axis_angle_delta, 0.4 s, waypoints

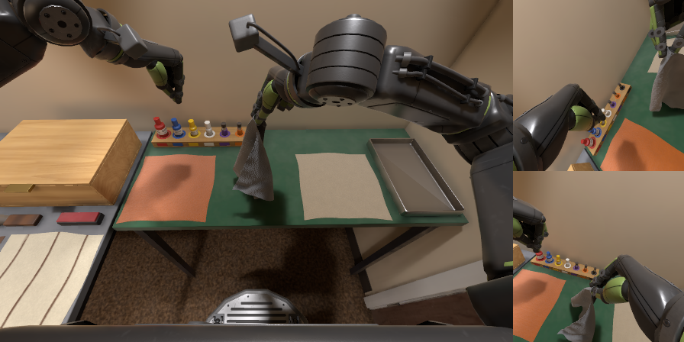R 440 -5 288, 14 40 -90, 99 -10 11, 0, tips 14 38 126, 24 50 126, 7 50 126, -10 42 56, -22 42 51. L 502 173 288, 9 -3 -100, -85 52 -9, 0, tips 8 -47 123, 18 -43 123, 6 -44 73, -10 -40 65, -22 -39 59. Base. Head 0 52. Camera 98 1 545, 62 0 -79, 0 -100 0

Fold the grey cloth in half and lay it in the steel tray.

right thumb: 0.2 1.7 -0.6; index: -0.2 -0.7 -0.3; middle: -0.1 -0.7 -0.4; ring: -0.1 0.0 0.0; little: 0.0 0.0 0.0
left thumb: 0.5 0.5 0.1; index: 0.0 -0.8 0.3; middle: 0.0 0.0 0.1; ring: 0.0 0.0 0.0; little: 0.0 0.0 0.0
head: -0.1 -0.1
